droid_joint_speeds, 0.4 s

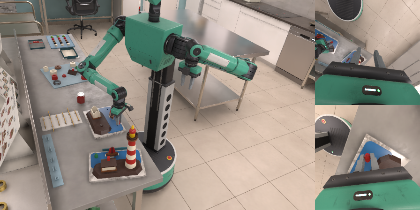R joints 54 5 -83 91 -127 92 -22, 460 108 54, 1 1 -100, 97 25 1, 19. L joints 106 100 -78 135 -71 111 -142, 306 451 410, 0 -2 -100, 1 100 -2, 40. Torso joints 810. Base. Camera 1384 1017 1085, -68 -47 -56, -61 78 10

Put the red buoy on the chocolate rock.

[-0.02, 0.04, 0.00, -0.01, 0.02, -0.04, -0.04, 1.00, 0.00, 0.00, 0.00, 0.00, 0.00, 0.00, 0.00, 0.64, 0.000, 0.000, 0.000, 0.000]
